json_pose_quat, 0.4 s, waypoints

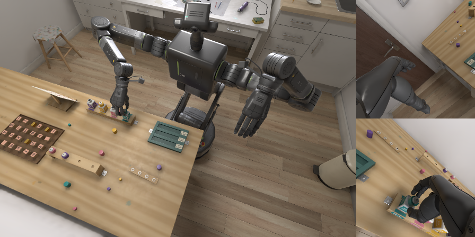R 433 -214 99, 4 2 -100, 98 21 4, 32, tips 15 23 124, 24 70 126, 6 70 125, -10 40 65, -21 40 58. L 348 351 336, 0 0 -100, -100 0 0, 96, tips 15 12 123, 21 -106 124, 4 -106 125, -13 -107 122, -28 -104 102. Base. Camera 793 308 901, -48 -25 -84, -50 87 2
{"right": {"position": [0.433, -0.214, 0.099], "rotation": [0.008, 0.629, 0.777, 0.019], "gripper": 0.032, "thumb": [0.015, 0.023, 0.124], "index": [0.024, 0.070, 0.126], "middle": [0.006, 0.070, 0.125], "ring": [-0.010, 0.040, 0.065], "little": [-0.021, 0.040, 0.058]}, "left": {"position": [0.348, 0.351, 0.336], "rotation": [0.000, -0.707, 0.707, -0.001], "gripper": 0.096, "thumb": [0.015, 0.012, 0.123], "index": [0.021, -0.106, 0.124], "middle": [0.004, -0.106, 0.125], "ring": [-0.013, -0.107, 0.122], "little": [-0.028, -0.104, 0.102]}, "base": [0.000, 0.000, 0.000]}

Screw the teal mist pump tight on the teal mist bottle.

{"right": {"position": [0.435, -0.214, 0.099], "rotation": [0.004, 0.354, 0.935, 0.016], "thumb": [0.016, 0.023, 0.124], "little": [-0.021, 0.039, 0.059]}}
